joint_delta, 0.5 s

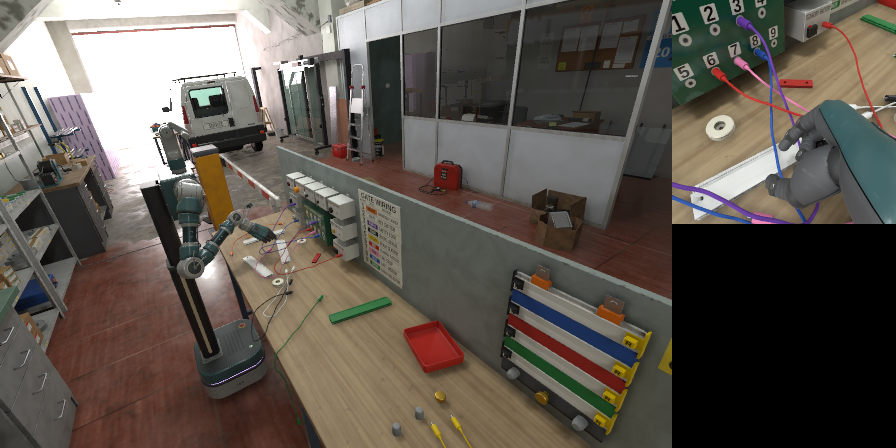R joints -22 28 -11 144 -14 -81 100, 383 -194 967, 49 33 -81, 50 -86 -4, 17, tips 14 25 124, 15 70 126, 6 43 74, -10 40 66, -22 39 60. Torso joints 800. Base. Camera 12 -1770 1763, 39 81 -44, 87 -48 -11

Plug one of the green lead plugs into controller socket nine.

R516522554489577460478499t500500500i500499499m500500500r500500499l500500500 B500500500
